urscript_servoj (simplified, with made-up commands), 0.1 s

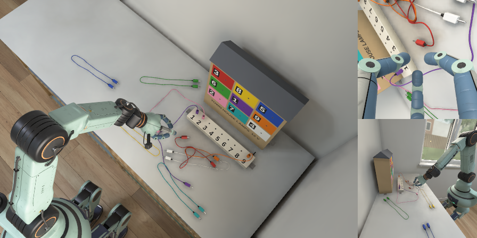R joints 3 15 119 -80 32 -29, 487 -157 85, 39 -55 -74, 2 81 -59, 25, tips 0 -21 146, 17 10 147, -18 10 146. Torso joints 166. Base. Camera 143 -432 1284, 31 21 -92, 58 -81 1
servoj([0.0486, 0.2607, 2.0725, -1.3946, 0.5592, -0.5137])
rq_move(210)
set_thumb([0.000, -0.021, 0.146])
set_index([0.017, 0.010, 0.147])
set_middle([-0.018, 0.010, 0.146])
set_torso([0.166])
set_base([0.000, 0.000, 0.0000])

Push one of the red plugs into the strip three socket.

servoj([0.0476, 0.2750, 2.0989, -1.5256, 0.5587, -0.6626])
set_thumb([0.000, -0.021, 0.147])
set_index([0.018, 0.010, 0.147])
set_middle([-0.018, 0.011, 0.147])
